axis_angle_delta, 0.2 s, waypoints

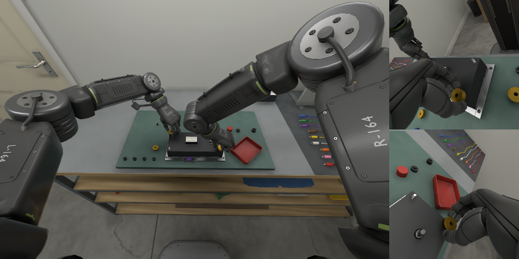R 455 -101 92, 1 0 -100, 3 -100 0, 23, tips 12 22 105, 20 58 105, 5 57 106, -8 34 55, -18 33 50. L 533 99 92, 0 0 -100, 62 78 0, 24, tips 13 -20 104, 20 -57 105, 5 -57 105, -8 -34 56, -18 -32 50. Base. Head 0 49. Camera 134 0 562, 66 0 -75, 0 -100 0

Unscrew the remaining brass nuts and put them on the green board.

right position: 0.0 0.0 0.0; rotation: 0.00 0.00 1.00 10.4; gripper: 0.6; thumb: 0.0 0.1 0.0; index: 0.0 -0.3 0.0; middle: 0.0 -0.3 0.0; ring: 0.0 0.0 0.0; little: 0.0 0.0 -0.1
left position: 0.0 0.0 0.0; rotation: 0.00 -0.02 1.00 10.2; gripper: 1.7; thumb: 0.0 -0.2 0.0; index: 0.0 0.5 0.0; middle: 0.0 0.2 0.0; ring: 0.0 0.0 0.0; little: 0.0 0.0 0.0
base: 0.0 0.0 0.0
head: -0.1 0.0
